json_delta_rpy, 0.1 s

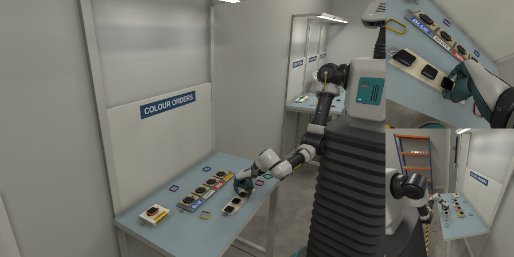R 470 -320 20, 0 0 -100, 22 -98 0, 21, tips 15 22 124, 15 73 125, 6 43 74, -10 40 66, -22 39 60. Base. Camera 1294 310 694, -61 -72 -33, -76 65 -4

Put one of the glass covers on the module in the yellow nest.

{"arm": {"grip": 0.17}}
